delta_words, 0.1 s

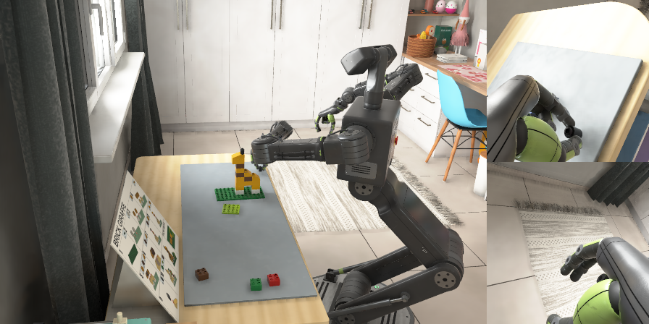R 416 821 2267, -1 100 -2, -80 1 60, 50, tips 15 14 124, 24 79 125, 6 79 126, -10 40 66, -21 39 60. L 87 875 1933, 0 100 -1, 90 0 -44, 3, tips 15 -34 123, 16 -60 125, 6 -44 71, -10 -40 62, -21 -39 56. Base. Camera 911, 1 40 92, 100 -1 0

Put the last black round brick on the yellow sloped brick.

R right 0 tipaway 0 close 1t500500500i500500500m500500500r500500500l500500500 L left 3 up 21 near 5 close 3t501488496i502511496m500500498r500500497l500500498 B500500500
